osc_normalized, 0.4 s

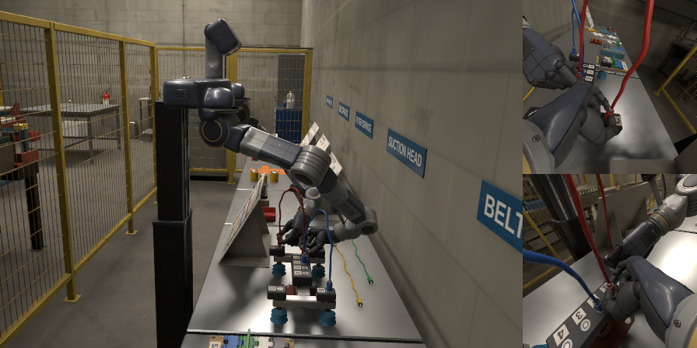R 348 -166 981, -66 -29 -70, -42 91 3, 4, tips 18 34 106, 19 59 107, 6 46 62, -10 44 56, -22 42 51. L 269 -73 975, -74 -22 -64, -26 97 -3, 4, tips 19 -33 107, 18 -59 107, 7 -46 62, -10 -43 56, -22 -42 50. Base. Camera 253 -1520 1569, -3 97 -23, 100 4 2

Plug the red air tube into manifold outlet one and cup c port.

[-0.001, 0.001, -0.062, -0.012, 0.005, -0.001, 1.00, 0.009, 0.037, -0.022, 0.006, -0.035, -0.018, 0.000, 0.000, 0.000, 0.000, 0.000, 0.000, 0.000, 0.000, 0.000, -0.002, -0.002, -0.060, 0.000, 0.000, 0.000, 1.00, -0.001, -0.036, -0.020, 0.007, 0.032, -0.019, 0.000, 0.000, 0.000, 0.000, 0.000, 0.000, 0.000, 0.000, 0.000, 0.000, 0.000, 0.000]
